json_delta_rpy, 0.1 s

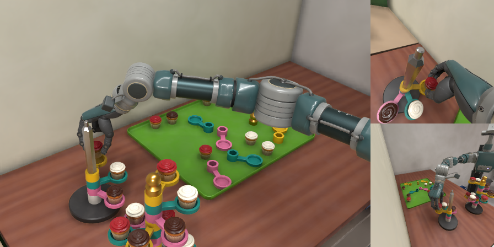R 778 -315 137, 4 17 -98, 97 -23 0, 32, tips 15 23 124, 24 70 126, 6 71 126, -10 42 59, -21 41 54. Base. Camera 430 473 778, 13 -82 -56, -98 -18 4

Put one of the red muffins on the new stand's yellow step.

{"arm": {"grip": 0.18}}
